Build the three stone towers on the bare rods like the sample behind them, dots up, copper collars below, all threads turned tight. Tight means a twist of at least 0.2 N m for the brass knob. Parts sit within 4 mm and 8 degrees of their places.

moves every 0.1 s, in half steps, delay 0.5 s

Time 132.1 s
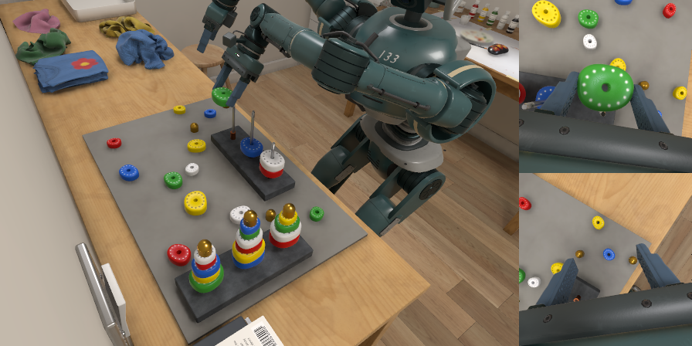C544 R468613500461592510524500597078e518566563 L483629453453584472449500586067e541576401

L500524500
L500526500
L500538500
L501552502
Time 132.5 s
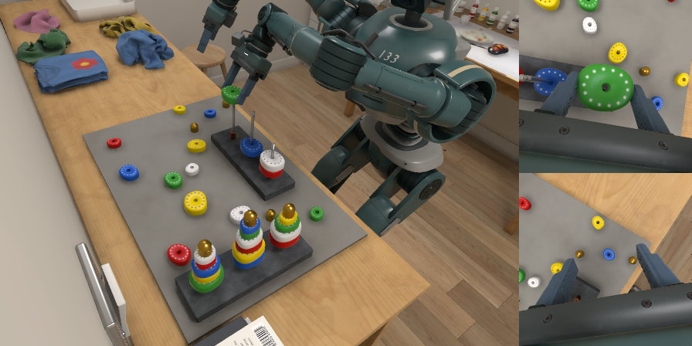C544 R468613500461592510524500597078e518567563 L489631459455585473448500586067e540576404

L501566502
L500570500
L500568500
L501560502
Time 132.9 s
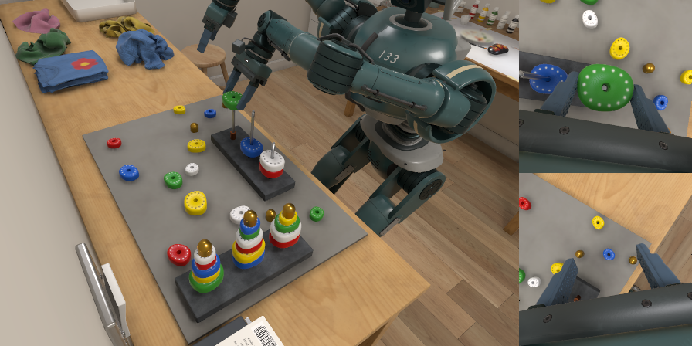C544 R468613500461592510524500597078e518567563 L489636459456586473449500586067e539579404

L501542502
L501526502500498500510
L501512502
hold
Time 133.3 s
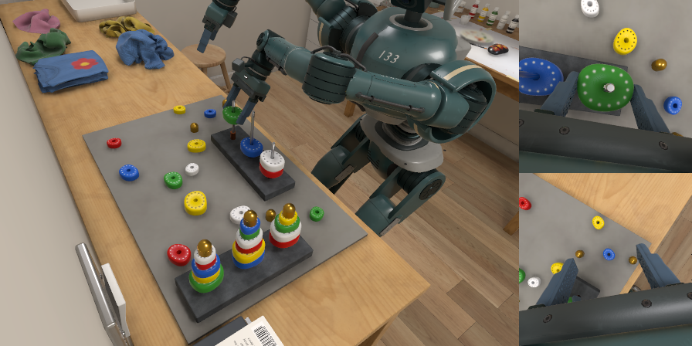C544 R468613500461592510524500597078e518567563 L489650459456586473449500586067e537585405

hold
hold
hold
L499484498
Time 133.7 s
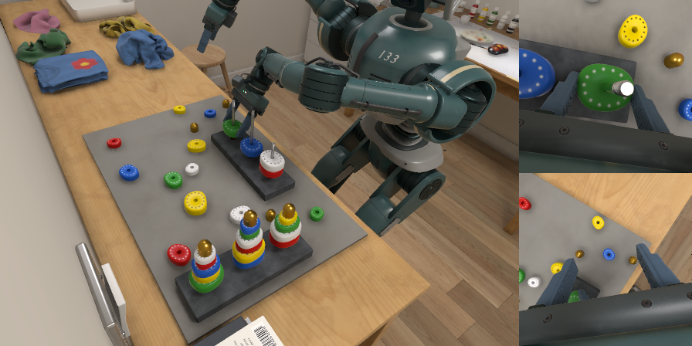C544 R468613500461592510524500597078e518566563 L489660459456586473448500585068e536591406

L499462498
L499430494500502500500
L496408484500504500500
L485408460502508499500
L479428436503512496504
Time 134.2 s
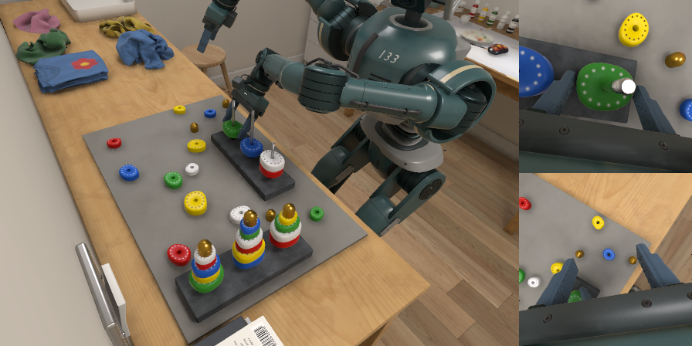C544 R468613500461592510524500597078e518567563 L489660459456586473448500585077e536591406

L471460413503516496500
L467490400502518495500e530498411
L463516393502518495500e531512413
L466530394503520494500
